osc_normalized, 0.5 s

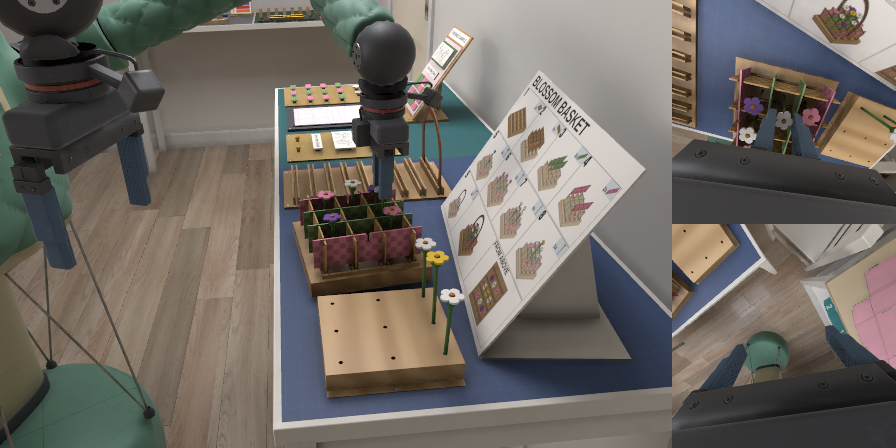R 645 -362 266, 0 0 -100, 0 -100 0, 110. L 830 55 125, 0 0 -100, 45 -89 0, 22. Camera 985 -756 516, -24 84 -48, 96 26 -3

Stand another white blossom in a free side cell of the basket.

[0.002, 0.001, -0.001, 0.000, 0.000, 0.000, -1.00, 0.000, 0.001, -0.021, 0.000, 0.000, 0.000, 0.34]
